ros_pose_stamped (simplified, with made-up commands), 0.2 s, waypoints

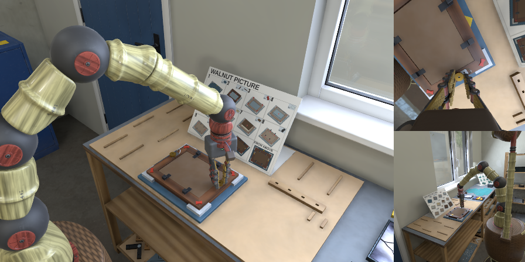R 575 -181 855, 0 -1 -100, 87 -50 1, 22. Camera -37 -628 1597, 61 54 -58, 66 -75 -2
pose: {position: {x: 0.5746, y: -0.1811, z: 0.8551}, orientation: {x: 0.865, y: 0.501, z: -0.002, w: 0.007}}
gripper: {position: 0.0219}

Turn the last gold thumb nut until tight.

pose: {position: {x: 0.5749, y: -0.1803, z: 0.8554}, orientation: {x: 0.957, y: 0.289, z: 0.002, w: 0.006}}
gripper: {position: 0.0126}
